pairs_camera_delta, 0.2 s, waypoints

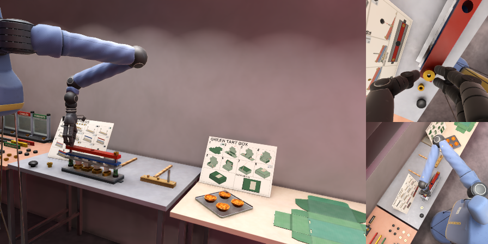R -681 117 1614, -7 98 17, 6 17 -98, 30, tips 0 -27 176, 15 26 178, -15 26 178. Base. Camera 1419, 7 -98 -17

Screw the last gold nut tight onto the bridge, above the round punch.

position x=-2 y=-1 z=+0 rotation rx=+1.7 ry=-23.6 rz=-4.0 thumb thumb_x=+0 thumb_y=+0 thumb_z=+0 index index_x=+0 index_y=+0 index_z=+0 middle middle_x=+0 middle_y=+0 middle_z=+0 | base forward=+0 left=+0 turn_left=+0.0
